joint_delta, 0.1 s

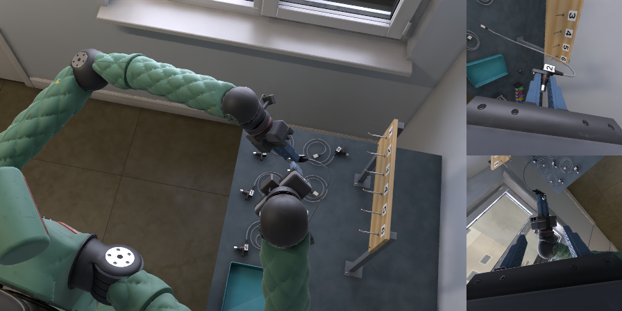R joints 51 115 9 107 -53 98 136, 336 -585 768, 64 14 -75, -72 44 -53, 67. L joints 106 -19 -65 77 -83 64 95, 483 -586 568, -9 -73 -68, -7 -67 74, 14. Torso joints 616. Camera -70 -592 1791, 38 11 -92, 35 -94 3

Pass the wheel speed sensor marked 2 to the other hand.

R469517522486526471525487 L527509534476556528584486
